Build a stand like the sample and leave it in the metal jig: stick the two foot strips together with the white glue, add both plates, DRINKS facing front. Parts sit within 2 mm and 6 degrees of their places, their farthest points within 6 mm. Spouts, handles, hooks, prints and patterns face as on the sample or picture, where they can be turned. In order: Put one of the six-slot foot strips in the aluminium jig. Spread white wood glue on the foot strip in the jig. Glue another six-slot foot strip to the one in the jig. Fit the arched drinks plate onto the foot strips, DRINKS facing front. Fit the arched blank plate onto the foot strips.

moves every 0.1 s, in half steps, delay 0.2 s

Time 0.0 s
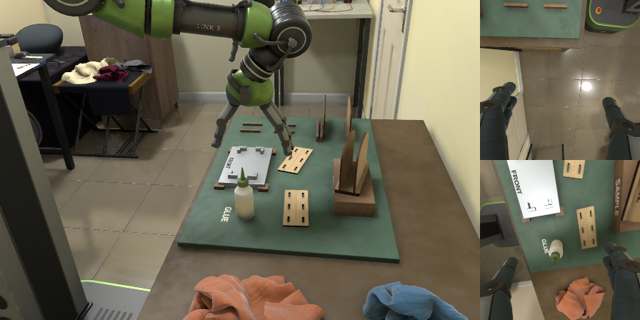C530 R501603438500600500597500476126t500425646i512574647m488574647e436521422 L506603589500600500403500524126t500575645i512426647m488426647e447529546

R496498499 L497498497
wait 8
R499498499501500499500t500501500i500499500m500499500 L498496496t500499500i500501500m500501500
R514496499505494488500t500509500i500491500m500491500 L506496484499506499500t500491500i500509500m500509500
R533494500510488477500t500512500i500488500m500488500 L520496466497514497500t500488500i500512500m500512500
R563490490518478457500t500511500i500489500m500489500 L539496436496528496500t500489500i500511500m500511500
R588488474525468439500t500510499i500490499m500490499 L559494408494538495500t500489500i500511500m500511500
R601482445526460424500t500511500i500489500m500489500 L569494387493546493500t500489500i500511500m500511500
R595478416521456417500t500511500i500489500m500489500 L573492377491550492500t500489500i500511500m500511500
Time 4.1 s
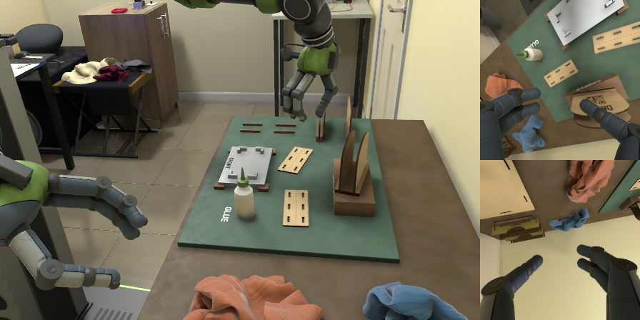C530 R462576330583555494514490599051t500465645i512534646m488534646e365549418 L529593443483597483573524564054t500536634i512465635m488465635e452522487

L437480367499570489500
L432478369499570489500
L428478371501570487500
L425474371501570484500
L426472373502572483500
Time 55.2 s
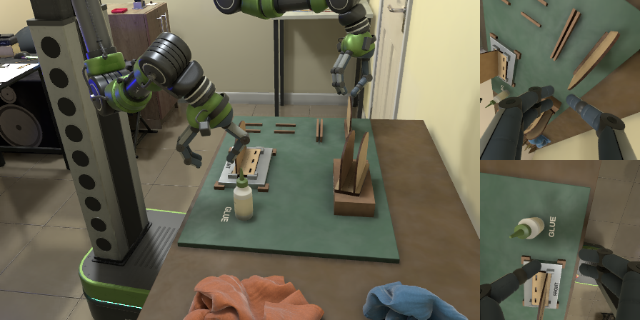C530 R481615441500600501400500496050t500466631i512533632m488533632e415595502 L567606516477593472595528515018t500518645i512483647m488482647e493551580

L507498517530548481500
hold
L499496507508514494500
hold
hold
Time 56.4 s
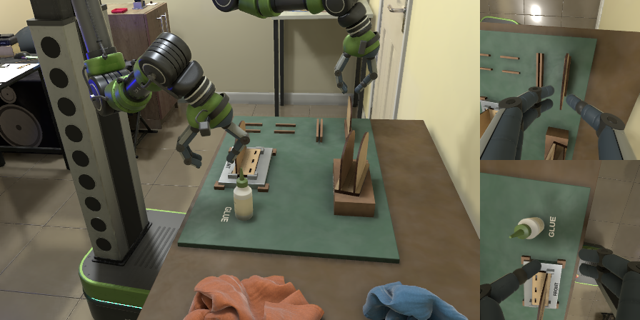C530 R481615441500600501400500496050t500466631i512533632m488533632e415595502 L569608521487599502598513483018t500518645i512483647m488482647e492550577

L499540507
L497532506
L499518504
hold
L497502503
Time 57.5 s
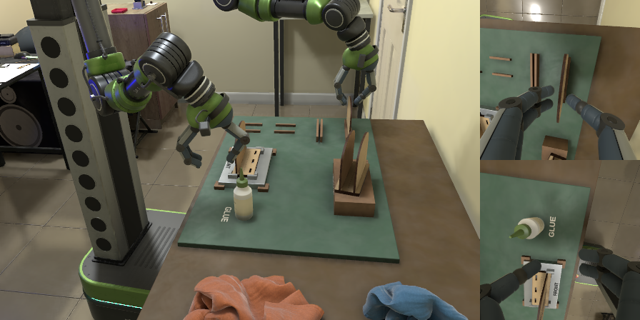C530 R481615441500600501400500496050t500466631i512533632m488533632e415595502 L570616521487599502598513483018t500518645i512483647m488483647e492550577

Lt500494500i500505500m500507499
Lt500494500i500505500m500506500
Lt500495500i500505500m500505500
Lt500494500i500506500m500505500
Lt500495498i500503499m500505498
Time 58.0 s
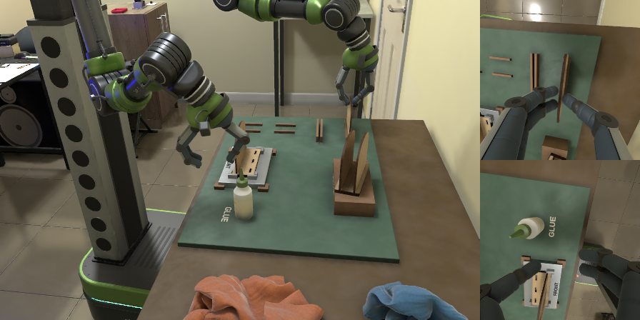C530 R481615441500600501400500496050t500466631i512533632m488533632e415595502 L570616521487599502598513483003t500511646i512490647m488491647e492550577

Lt500485492i500510495m500512494
Lt500476485i500518490m500519489
L497496503t500474484i500520489m500522488
L497486503i500520489
L497472503
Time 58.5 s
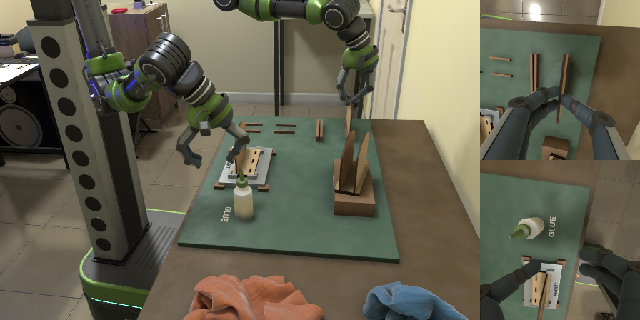C530 R481615441500600501400500496050t500466631i512533632m488533632e415595502 L570616521487599502598513483000t500507645i512493646m488493647e492550577

L489454498
L475442491
L448444471
L418454453
L392466437
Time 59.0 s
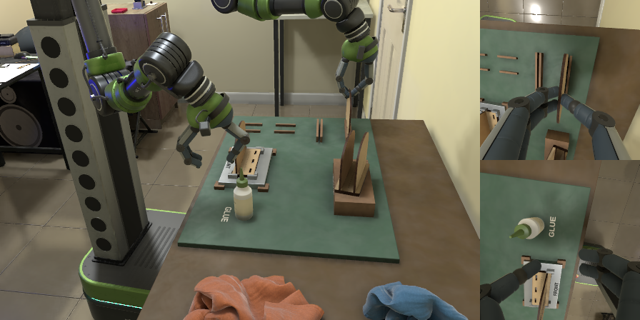C530 R481615441500600501400500496050t500466631i512533632m488533632e415595502 L567608520487599502598513483000t500507645i512493646m488493647e490553577

L379474428
L373482426
L373486426
L373492426
L373494423
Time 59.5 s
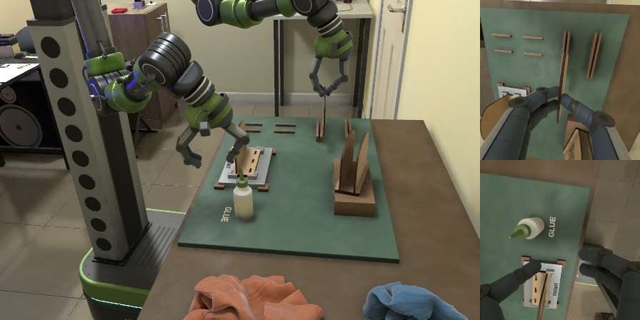C530 R480615441500600501400500496050t500466631i512533632m488533632e415595502 L544603505488599502598513483000t500507645i512493646m488493647e478560572

L373500423
L373504423
L372508424
L374512424
L385518431
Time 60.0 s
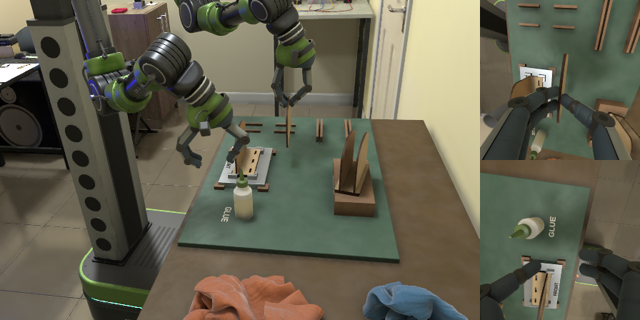C530 R481615441500600501400500496050t500466631i512533632m488533632e415595502 L522603491487599502598513483000t500507645i512493646m488493647e468562566

L399522441
L430526461
L459522479t500476486m500522488
L483516492
hold
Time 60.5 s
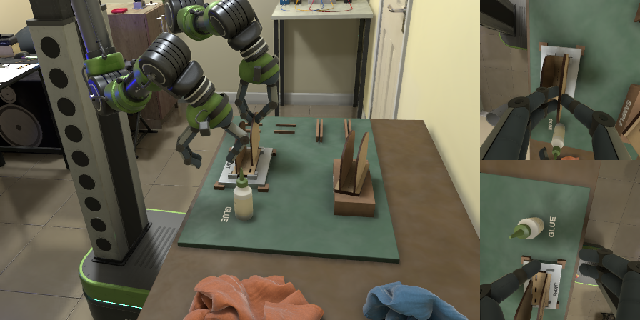C530 R480615441500600501400500496050t500466631i512533632m488533632e415595502 L502607478487599503598513483000t500507645i512493646m488493647e458560559

hold
hold
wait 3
L500500503
L499502501499502501500
hold
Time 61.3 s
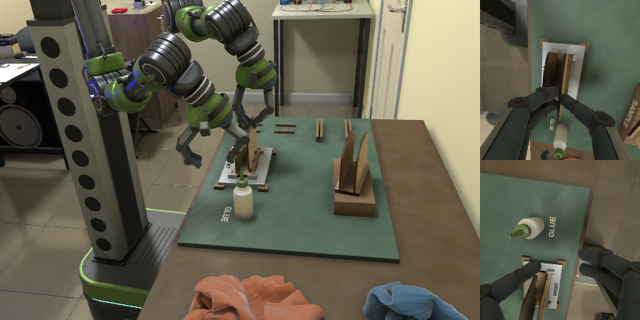C530 R481615441500600501400500496050t500466631i512533632m488533632e415595502 L501609478487599502598513483000t500507645i512493646m488493647e457560559

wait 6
L500498503
L500500506
hold
L499502504
L499504501
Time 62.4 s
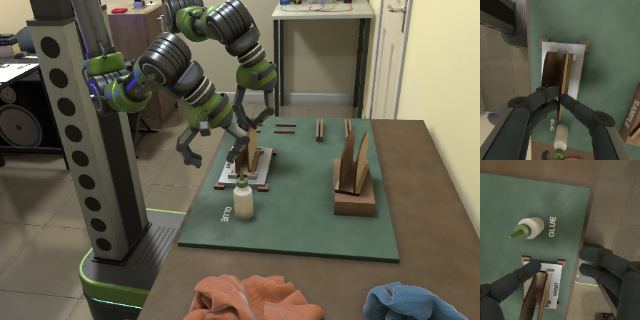C530 R481615441500600501400500496050t500466631i512533632m488533632e415595502 L501610478486599502597514482000t500507645i512493646m488493647e457560559

L499506501
hold
hold
L499502504
hold
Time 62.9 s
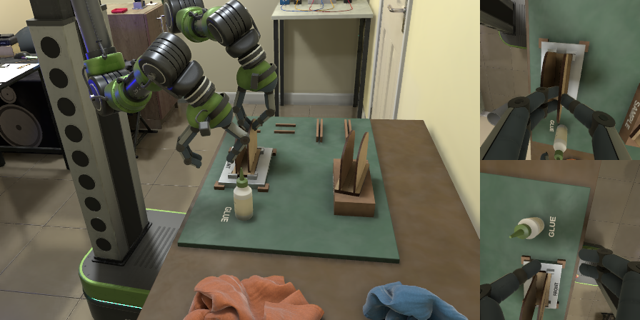C530 R481615441500600501400500496050t500466631i512533632m488533632e415595502 L501611478486599502597514482000t500507645i512493646m488493646e457560559

hold
L497506503
L497510503
L497514503t500477487i500521489m500523488
L497518503
L497516503
L499512504
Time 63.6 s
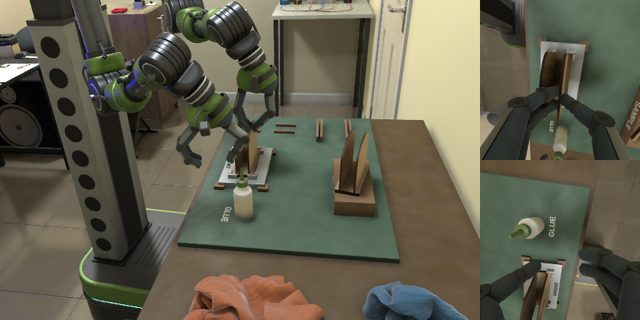C530 R480615441500600501400500496050t500466631i512533632m488533632e415595502 L501612478487599502597514482000t500507645i512493646m488493646e457560559

hold
hold
L497506503t500488494i500511495m500512495
L497502503t500501500i500501500m500501500
L497500503t500501500i500499500m500499500
L497498503t500502500i500497500m500497500
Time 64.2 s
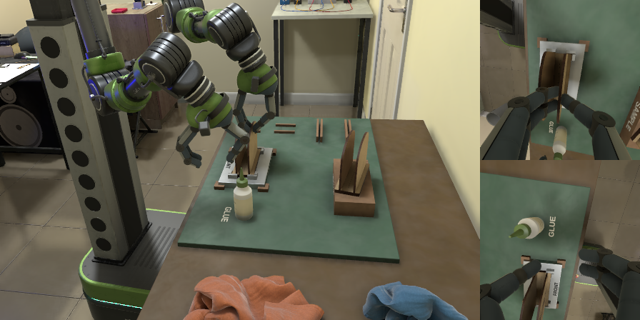C530 R480615441500600501400500496050t500466631i512533632m488533632e415595502 L501612478487599502597513482000t500508645i512492646m488493647e458560559

Lt500503500i500496500m500496500
Lt500505500i500495500m500495500
L499494504
L500492503i500498500
L500478503
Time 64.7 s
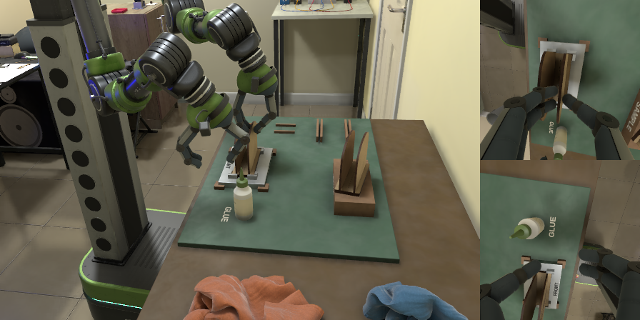C530 R481615441500600501400500496050t500466631i512533632m488533632e415595502 L501612477486599502597514482009t500513645i512487647m488488647e457560559

L500464503
L500454503
L500452503
L497464503
L497478503
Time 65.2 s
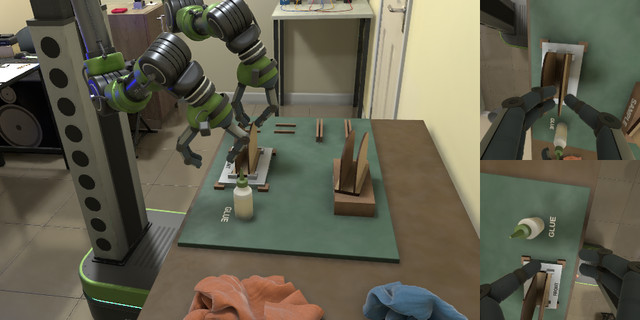C530 R481615441500600501400500496050t500466631i512533632m488533632e415595502 L502607478486599502597514482012t500515645i512486647m488486647e458560559

hold
hold
hold
L498492514t500504500i500496500m500496499
L497482527t500513500i500487500m500487499
L496464553t500521500i500479500m500480500
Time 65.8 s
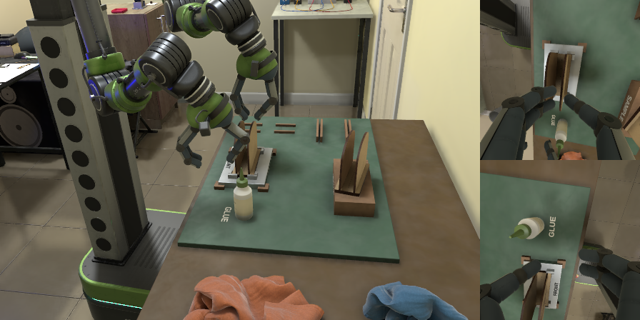C530 R481615441500600501400500496050t500466631i512533632m488533632e415595502 L501604478486599502597514482012t500515645i512486647m488486647e458559559

L494446573t500525500i500475500m500475500
L492436590
L492434592
L493444580
L495458560i500498500
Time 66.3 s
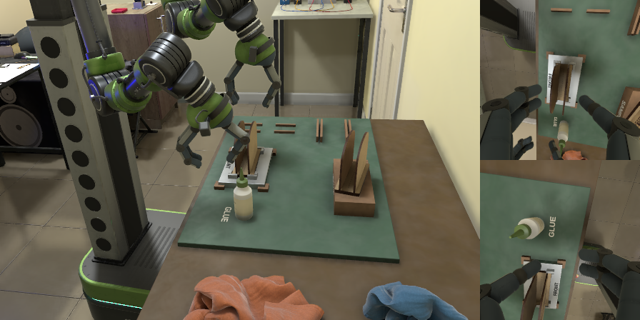C530 R481615441500600501400500496050t500466631i512533632m488533632e415595502 L501595489487599501597513482065t500542645i512460647m488460647e457568566

L496474534
hold
L499494507
hold
hold
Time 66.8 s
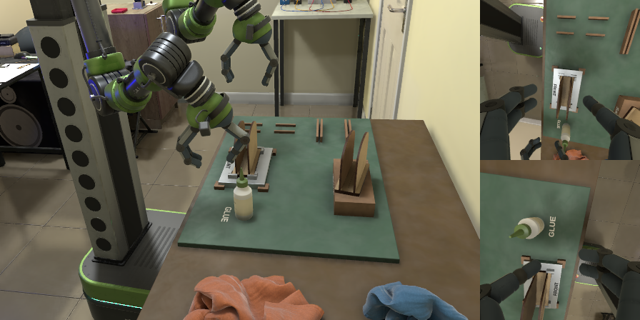C530 R481615441500600501400500496050t500466631i512533632m488533632e415595502 L500589498486599502597514482069t500544645i512457647m488458646e457571569

hold
hold
hold
hold
hold
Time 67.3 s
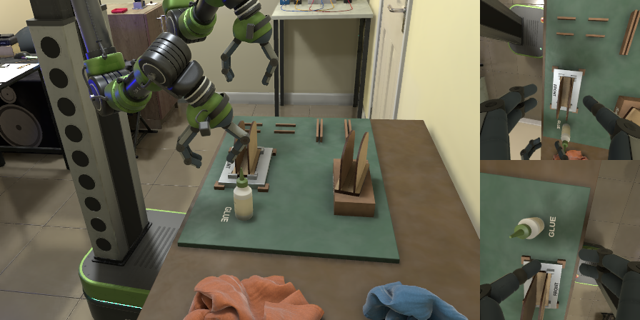C530 R481615441500600501400500496050t500466631i512533632m488533632e415595502 L500589498486599502597514482069t500544645i512457647m488458646e457571569

hold
hold
hold
hold
hold
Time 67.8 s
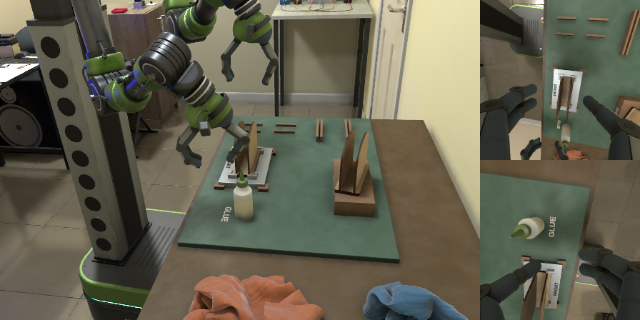C530 R481615441500600501400500496050t500466631i512533632m488533632e415595502 L500589498486599502597514482069t500544645i512457647m488458646e457571569

done
